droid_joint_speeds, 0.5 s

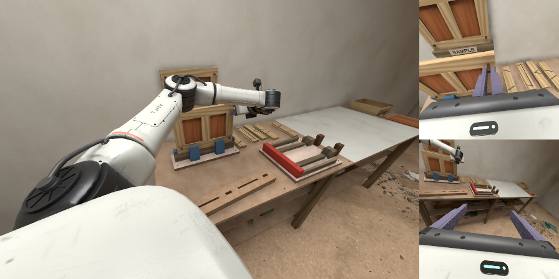R joints 13 59 50 121 -67 94 -22, 376 -335 419, 65 66 -38, 75 -64 18, 128. L joints 107 47 -116 74 -134 96 104, 592 577 268, 17 85 -49, 98 -19 1, 11. Torso joints 405. Base. Head 57 33. Camera 119 75 545, 46 70 -55, 84 -55 0

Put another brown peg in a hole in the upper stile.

[0.00, 0.00, 0.00, 0.00, 0.00, 0.00, 0.00, 0.00, 0.00, -0.01, 0.00, 0.02, -0.01, 0.02, 0.02, 0.80, 0.000, 0.000, 0.000, 0.000, 0.00, 0.00]
